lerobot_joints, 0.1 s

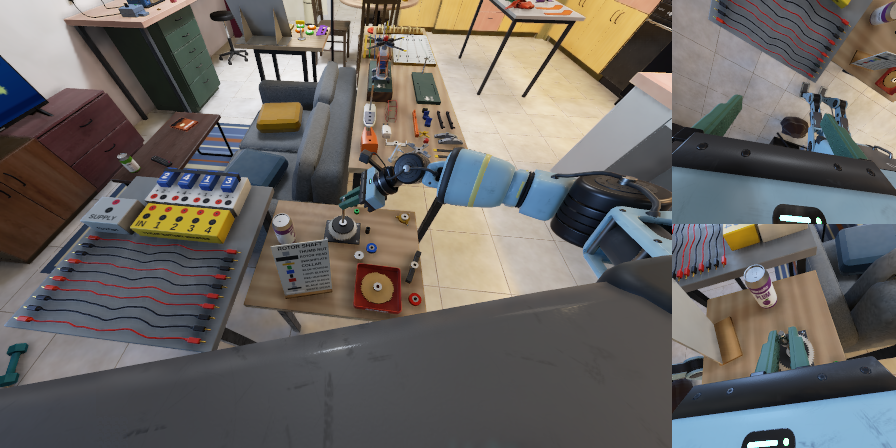R joints 92 40 -88 84 -71 37 -49, 580 -104 161, 21 71 -67, 96 -28 0, 14. L joints 43 118 7 117 126 -100 27, 309 430 510, 0 0 -100, 0 -100 0, 110. Torso joints 433. Base. Head -9 55. Camera 171 -12 652, 56 -9 -82, -16 -99 0
{"right_j1.pos": 91.6, "right_j2.pos": 40.3, "right_j3.pos": -88.4, "right_j4.pos": 84.3, "right_j5.pos": -70.6, "right_j6.pos": 36.8, "right_j7.pos": -48.8, "right_grip.pos": 13, "left_j1.pos": 42.7, "left_j2.pos": 117.9, "left_j3.pos": 6.7, "left_j4.pos": 116.9, "left_j5.pos": 126.4, "left_j6.pos": -100.2, "left_j7.pos": 27.2, "left_grip.pos": 100, "t1.pos": 432.7, "forward.pos": 0.0, "left.pos": 0.0, "turn_left.pos": 0.0, "pan.pos": -9.4, "tilt.pos": 55.1}

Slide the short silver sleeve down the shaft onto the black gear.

{"right_j1.pos": 86.9, "right_j2.pos": 38.1, "right_j3.pos": -87.2, "right_j4.pos": 79.7, "right_j5.pos": -69.4, "right_j6.pos": 35.7, "right_j7.pos": -54.4, "right_grip.pos": 9, "left_j1.pos": 42.8, "left_j2.pos": 117.9, "left_j3.pos": 6.7, "left_j4.pos": 116.9, "left_j5.pos": 126.5, "left_j6.pos": -100.3, "left_j7.pos": 27.2, "left_grip.pos": 100, "t1.pos": 432.6, "forward.pos": -0.1, "left.pos": -0.2, "turn_left.pos": 0.0, "pan.pos": -9.4, "tilt.pos": 55.1}
